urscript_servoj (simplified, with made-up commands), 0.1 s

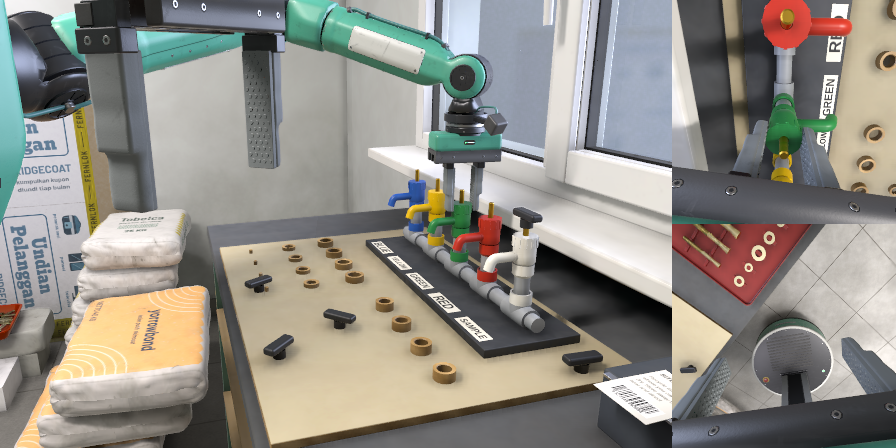R joints 107 23 -89 95 -73 96 -107, 557 -39 344, 0 0 -100, 0 -100 0, 110. L joints -50 112 29 78 109 -71 -60, 559 642 159, 0 0 -100, -86 -52 0, 32. Torso joints 635. Base. Camera 760 -305 403, -40 87 -28, 91 41 -2
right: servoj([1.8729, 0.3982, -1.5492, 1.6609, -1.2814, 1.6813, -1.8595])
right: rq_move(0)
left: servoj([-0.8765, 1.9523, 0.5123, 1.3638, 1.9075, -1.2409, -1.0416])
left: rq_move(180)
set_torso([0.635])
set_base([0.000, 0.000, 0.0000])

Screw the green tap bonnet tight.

right: servoj([1.8729, 0.3970, -1.5494, 1.6597, -1.2815, 1.6816, -1.8595])
left: servoj([-0.8985, 1.9399, 0.5470, 1.3617, 1.8894, -1.2541, -1.5017])
left: rq_move(194)
set_base([0.000, 0.000, -0.0002])
